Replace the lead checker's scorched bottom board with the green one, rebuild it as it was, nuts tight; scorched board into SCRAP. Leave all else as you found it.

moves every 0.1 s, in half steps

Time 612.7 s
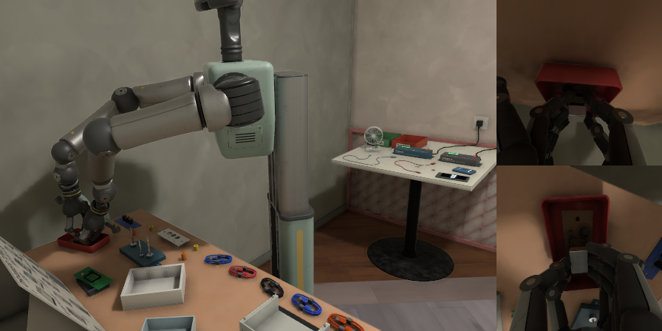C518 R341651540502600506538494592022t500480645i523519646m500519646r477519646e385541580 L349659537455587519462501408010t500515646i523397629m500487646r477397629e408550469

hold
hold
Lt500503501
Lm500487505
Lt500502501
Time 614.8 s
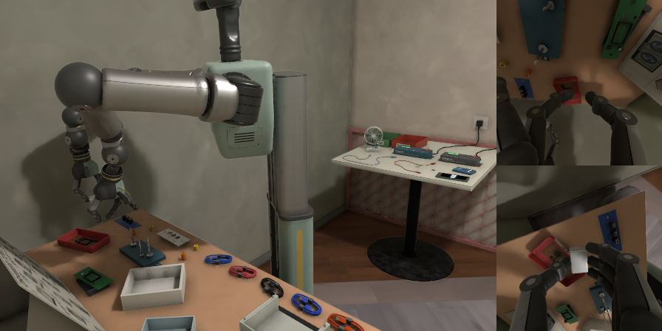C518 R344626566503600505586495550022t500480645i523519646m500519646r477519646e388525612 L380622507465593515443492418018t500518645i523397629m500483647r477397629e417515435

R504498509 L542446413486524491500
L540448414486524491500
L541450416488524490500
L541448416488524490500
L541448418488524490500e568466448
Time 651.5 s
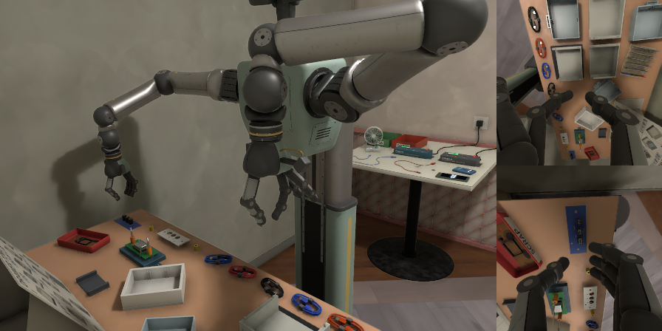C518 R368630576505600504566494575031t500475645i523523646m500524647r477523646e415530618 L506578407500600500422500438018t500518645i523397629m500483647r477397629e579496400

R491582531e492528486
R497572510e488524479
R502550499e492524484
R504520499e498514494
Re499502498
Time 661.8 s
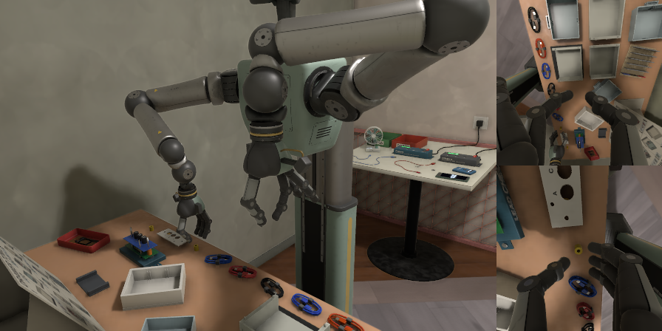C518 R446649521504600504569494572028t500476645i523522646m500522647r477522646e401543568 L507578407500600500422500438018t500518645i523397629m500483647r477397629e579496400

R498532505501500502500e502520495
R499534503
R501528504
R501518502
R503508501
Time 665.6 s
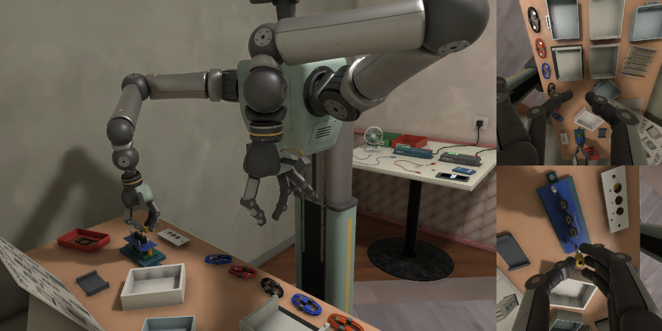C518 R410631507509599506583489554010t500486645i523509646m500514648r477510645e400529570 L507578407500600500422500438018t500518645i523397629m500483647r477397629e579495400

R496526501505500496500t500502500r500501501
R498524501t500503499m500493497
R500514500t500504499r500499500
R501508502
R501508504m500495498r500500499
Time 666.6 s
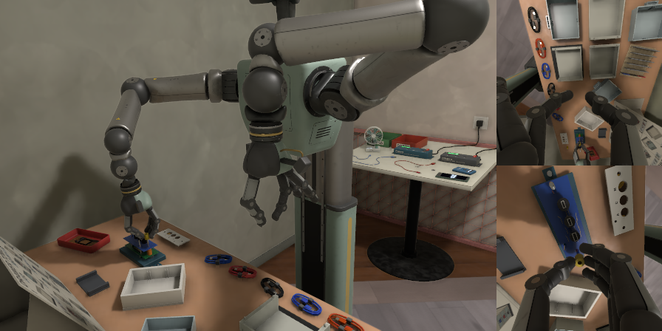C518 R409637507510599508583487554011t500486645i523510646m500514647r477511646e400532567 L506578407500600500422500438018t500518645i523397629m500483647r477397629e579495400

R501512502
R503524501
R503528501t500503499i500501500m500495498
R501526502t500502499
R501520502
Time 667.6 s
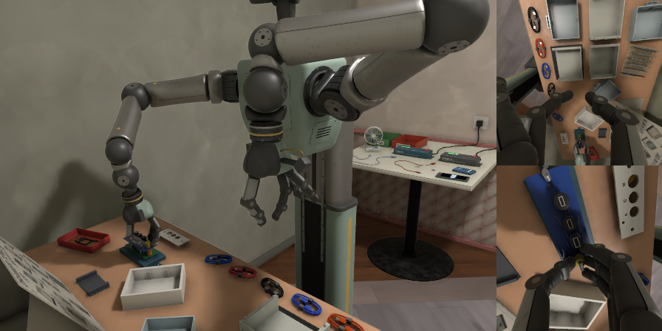C518 R410644507510599508583487554010t500486645i523510646m500514647r477510646e401536565 L507578407500600500422500438018t500518645i523397629m500483647r477397629e579495400

Rt500504499m500494498
Rt500501500i500500499m500498499r500501500
Rt500499500i500501500m500500499
Rt500499500i500502500m500501500r500502500
Rt500498500i500502500r500502500
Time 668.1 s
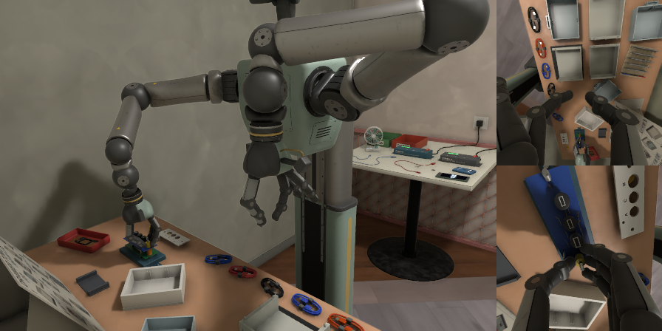C518 R410644507510599508583487554013t500486645i523510646m500516647r477510646e401536565 L507578407500600500422500438018t500518645i523397629m500483647r477397629e579495400

Rt500498500i500502500m500501500r500503500
Rt500496500i500504500m500503500r500504500
Rt500493499i500508500m500506499r500508500
Rt500492500i500509501r500509501
Rt500494500
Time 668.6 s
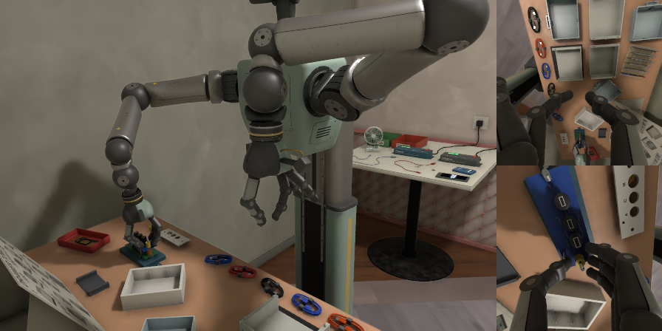C518 R410644507510599508583487554025t500478645i523519646m500521647r477519646e401536565 L506578407500600500422500438018t500518645i523397629m500483647r477397629e579495400

Ri500505501
Rr500502500
R501496502
R501480502r500501500
R501462502
R501450502
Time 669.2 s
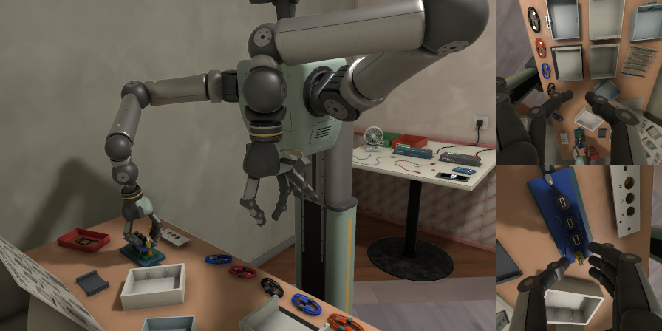C518 R409640507510599508583487554028t500476645i523522647m500522647r477522647e400534566 L506578407500600500422500438018t500518645i523397629m500483647r477397629e579495400

R501448508500498500500
R494446530500486500500
R485450557497470499500e502456555
R479468585496456500500e506458577
R479488602494448500500
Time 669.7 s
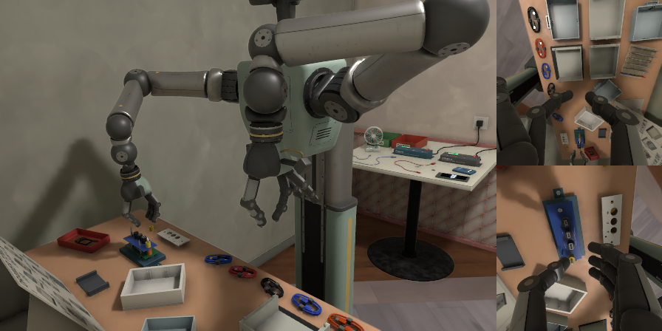C518 R407628518508599508571488570028t500476645i523522647m500522647r477522647e401525579 L507579407500600500422500438018t500518645i523397629m500483647r477397629e579496400

R477498607494444502500
R477500607494444502500
R477498603496444501500
R477500603496444501500
R477512601499444503500
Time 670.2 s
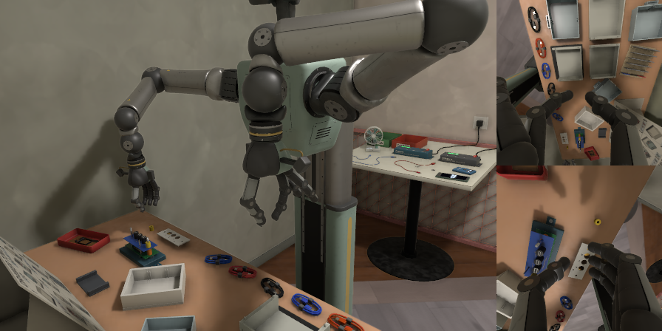C518 R400628546503600506526494596028t500476645i523522647m500522647r477522647e409526608 L506578407500600500422500438018t500518645i523397629m500483647r477397629e579496400

R480528593499448503500
R485558568499464503500
R493582537500480500500e505532509 Le496500500
R499580515e493534488
R501562504501498502500e492528486
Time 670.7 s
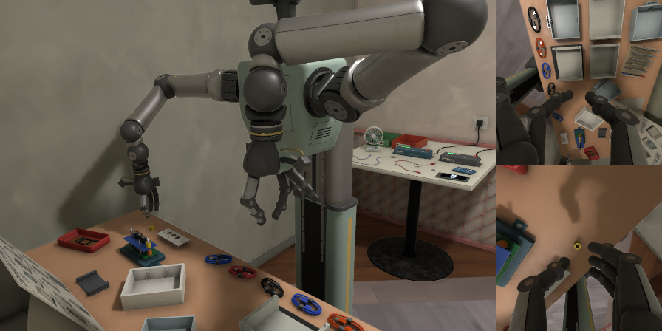C518 R396642561501600506498494600028t500476645i523522647m500522647r477522647e414534617 L506578407500600500422500438018t500518645i523397629m500483647r477397629e579496400

R502532499
hold
hold
R503498501
R502502499
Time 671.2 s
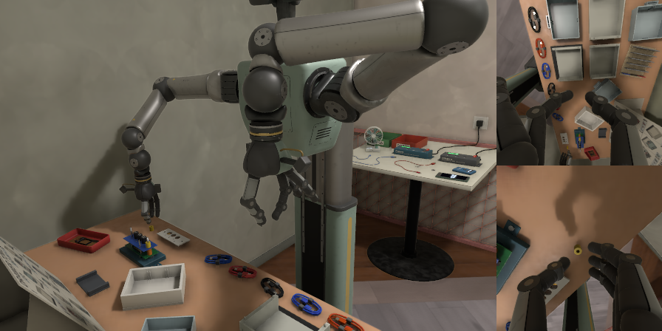C518 R396648561500600505498495600028t500476645i523522647m500522647r477522647e414536616 L507578407500600500422500438018t500518645i523397629m500483647r477397629e579496400

R500512500
R499524498
R499532498
R503534501500498500500
R503526501
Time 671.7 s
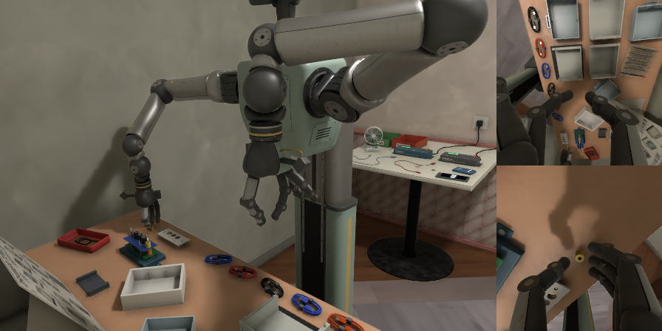C518 R396655561500600506498494600028t500476645i523522647m500522647r477522647e412538613 L506578407500600500422500438018t500518645i523397629m500483647r477397629e579496400

R503516501
R503508501
hold
hold
hold
R500498500t500504500i500496500m500496500r500497500
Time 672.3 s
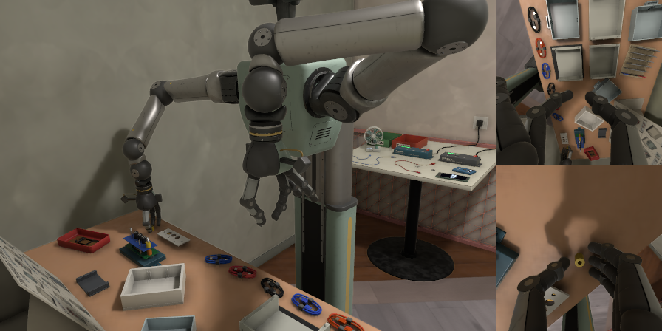C518 R396658561500600506498494600028t500476645i523522647m500522647r477522647e412539613 L506578407500600500422500438018t500518645i523397629m500483647r477397629e579496400

Rt500507500i500495500m500493500r500493500
Rt500505500i500495500m500495500r500495500
Rt500505500i500495500m500495500r500495500
Rt500505500i500495500m500495500r500495500
Rt500501500i500499500m500499500r500499500
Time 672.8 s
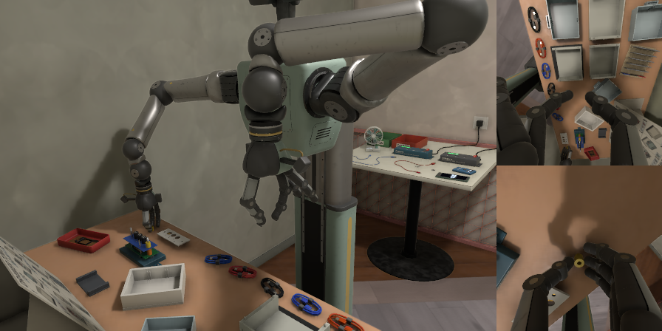C518 R396658561500600506498494600013t500484645i523515647m500514647r477514647e412539612 L506578407500600500422500438018t500518645i523397629m500483647r477397629e579496400

Rt500504498i500498499m500498499r500498499
Rt500507498i500496499m500496499r500497499
R503490501t500508498i500496499r500496499
R503474501t500506498m500495498
R502456499i500498499m500493497
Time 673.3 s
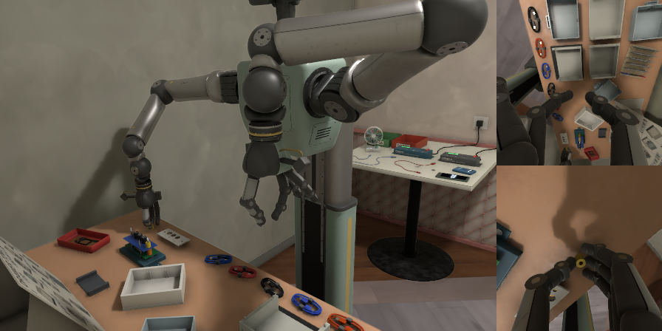C518 R396654561500600506498494600010t500487644i523511646m500515647r477511646e412538614 L506578407500600500422500438018t500518645i523397629m500483647r477397629e579496400

R502442499r500498500
R501428497m500492498
R500414494500502500500i500499500
R498418477502504499500
R493432449502506499500
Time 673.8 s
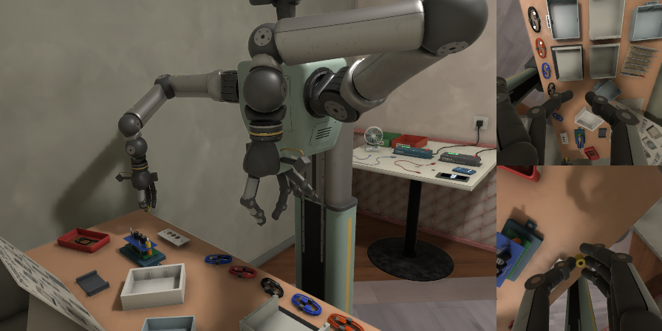C518 R395634557500600506500494600010t500487644i523510645m500515647r477509646e415534618 L507578408500600500422500438018t500518645i523397629m500483647r477397629e579496400

R490458423504508499500e457476422
R487482411506510498500
R485496405504512500500
R488500406504512500500
R492498417503510501500e473490403
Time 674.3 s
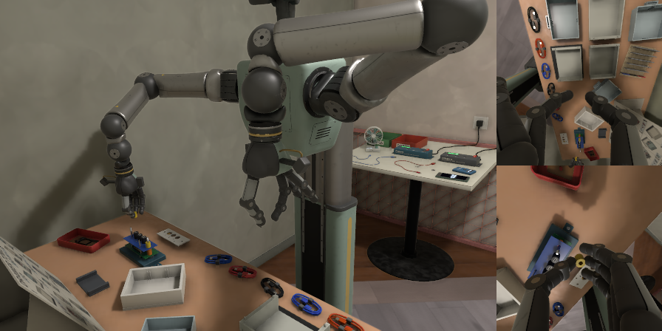C518 R392631533501599510510490599010t500487644i523510645m500515647r477509646e404530594 L506579407500600500422500438018t500518645i523397629m500483647r477397629e579496400

R495498438503508501500e482482421
R496498461501506502500e491486448
R499498485e497492475
R499498498e499496492
Re500504496
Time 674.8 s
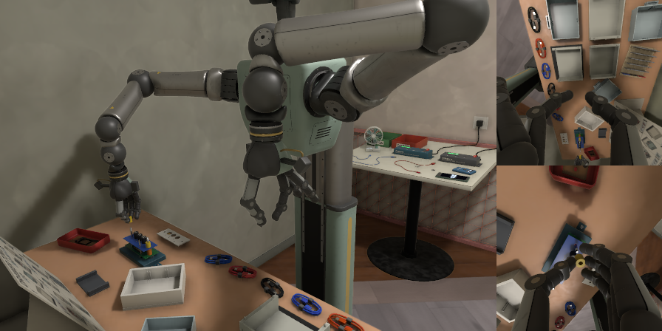C518 R391630526501599511513489599010t500487644i523510645m500515647r477509646e401527583 L506578407500600500422500438018t500518645i523397629m500483647r477397629e579496400

hold
hold
R499512498504500499500
R499528498510500498500
R501526497
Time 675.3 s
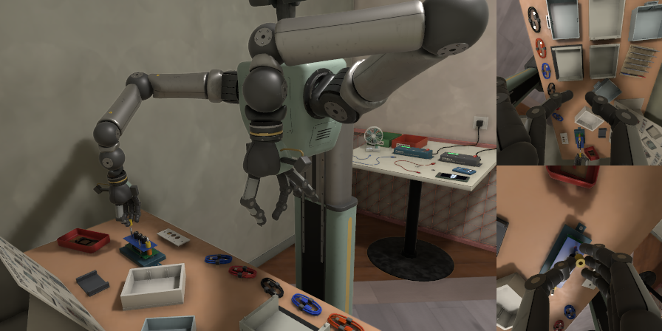C518 R390634525502599515513485598010t500487644i523510645m500515647r477509646e401529579 L506578407500600500422500438018t500518645i523397629m500483647r477397629e579496400

R502514499
R501508502
R501508504
Rt500504499m500491497
hold
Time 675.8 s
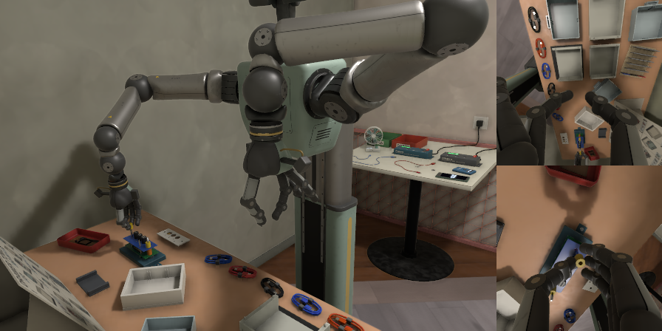C518 R390637525502599515513485598010t500487644i523510645m500514647r477509646e401530577 L506578407500600500422500438018t500518645i523397629m500483647r477397629e579496400

hold
R500512500
R503524501
R503528503
R501526502
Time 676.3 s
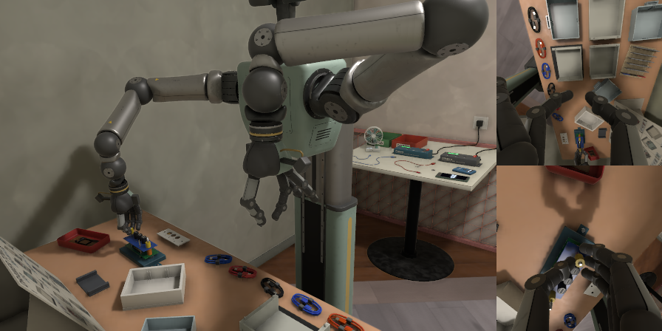C518 R390642525502599515513485598010t500486644i523510645m500514647r477509646e401532576 L506578407500600500422500438018t500518645i523397629m500483647r477397629e579496400

R501520502
R503512501
hold
hold
hold
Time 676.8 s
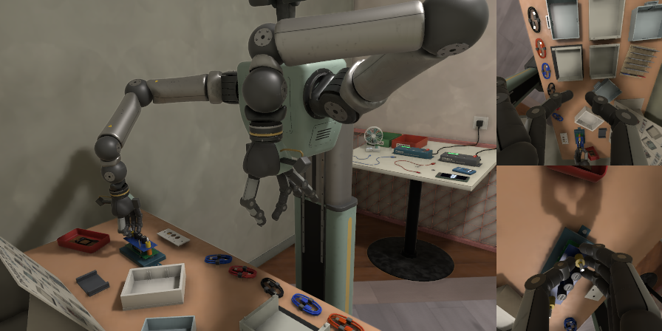C518 R390644525502599515513485598010t500486644i523510645m500514647r477509646e400534575 L506578407500600500422500438018t500518645i523397629m500483647r477397629e579496400

Rt500503499m500496498
Rt500501500m500499500
Rt500499500i500501500m500501500r500501500
hold
Rt500498500i500502500m500501500r500502500
Ri500502500r500502500
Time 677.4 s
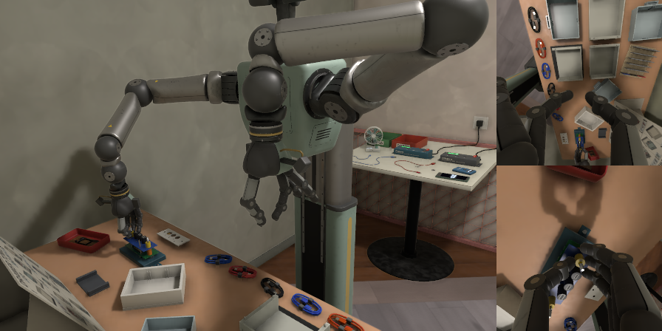C518 R390644525502599515513485598013t500485645i523511645m500516647r477510646e400534575 L506578407500600500422500438018t500518645i523397629m500483647r477397629e579496400

Rt500495499i500506500m500505499r500506500
Rt500491500i500510501m500507499r500511501
Rt500489500i500513501m500510499r500514501
Rt500487501i500514501m500511500r500514501
Rt500487500i500513500m500511500r500513500
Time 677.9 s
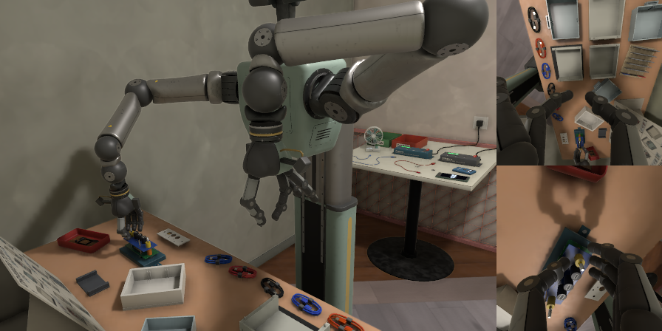C518 R390644525502599515513485598033t500475645i523524646m500525646r477524647e400534575 L506578407500600500422500438018t500518645i523397629m500483647r477397629e579496400

Rt500487500i500513500m500511500r500513500
Rt500487500i500512500m500511500r500512500
Rr500509500
Ri500505500m500505500
hold
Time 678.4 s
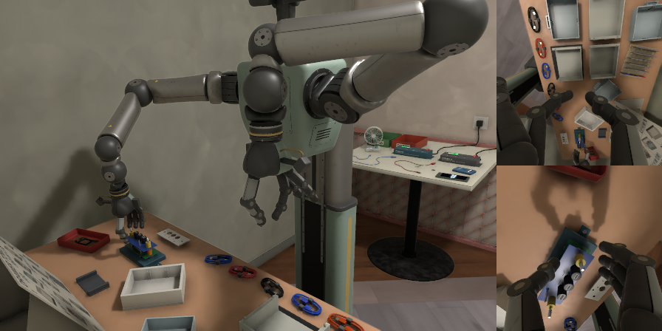C518 R390644525502599515513485598063t500459645i523539646m500539647r477540647e400534575 L506578407500600500422500438018t500518645i523397629m500483647r477397629e579496400

hold
hold
R501488502
R501470502
R501456502
R503450501
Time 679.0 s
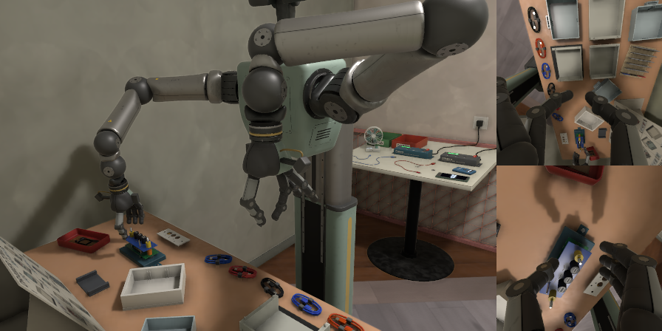C518 R390639525502599515513485598063t500458645i523540646m500540647r477540647e401532577 L506578407500600500422500438018t500518645i523397629m500483647r477397629e579496400

R517446506499508503500e502466516
R542448520497524503500e506458532
R569460534493538505500e510470554
R589482541491548504500
R598498544489554504500
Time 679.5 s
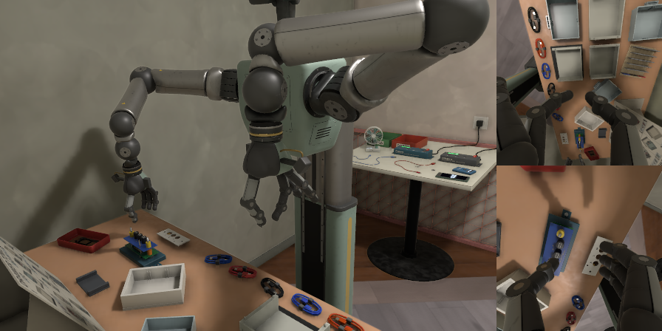C518 R404628531502600510538491592063t500458645i523540646m500540647r477540647e403525590 L506578407500600500422500438018t500518645i523397629m500483647r477397629e579496400

R596510544491554504500
R583534539492548501500
R558566527494532500500
R532582516496518500500
R511574506
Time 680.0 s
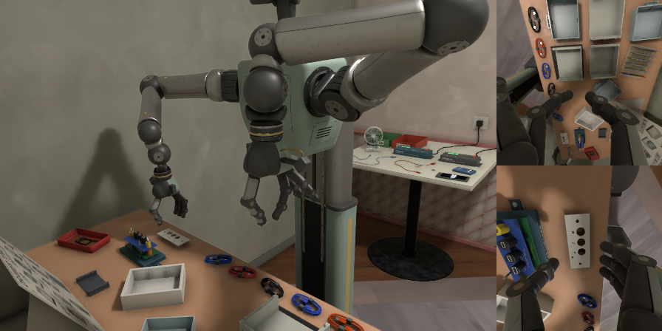C518 R422641539502600502568497573064t500458645i523540646m500540647r477540647e406534600 L507578407500600500422500438018t500518645i523397629m500483647r477397629e579496400

R503550503
R503520501500500500500
hold
hold
hold
